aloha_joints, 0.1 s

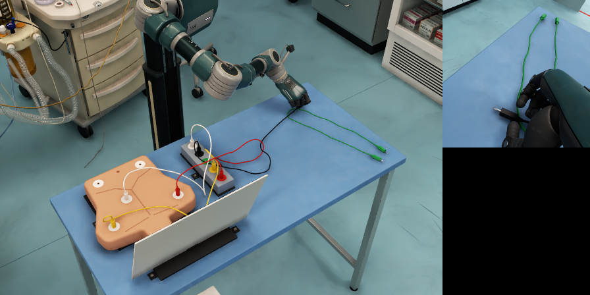R joints 74 5 -111 101 -153 69 -53, 439 198 29, -3 36 -93, 100 -6 -6, 11, tips 17 28 106, 18 65 107, 7 43 74, -10 40 66, -22 39 59. Torso joints 770. Base. Camera 1288 -1212 1340, -48 54 -69, 76 66 -1
[1.283, 0.095, -1.936, 1.770, -2.664, 1.210, -0.918, 0.12, 0.017, 0.028, 0.106, 0.018, 0.065, 0.107, 0.007, 0.043, 0.074, -0.010, 0.040, 0.066, -0.022, 0.039, 0.059, 0.770, 0.000, 0.000, 0.000]

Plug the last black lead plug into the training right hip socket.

[1.273, 0.072, -1.939, 1.728, -2.664, 1.201, -0.923, 0.12, 0.017, 0.028, 0.106, 0.018, 0.065, 0.107, 0.007, 0.043, 0.074, -0.010, 0.040, 0.066, -0.022, 0.039, 0.059, 0.770, 0.000, 0.000, 0.000]
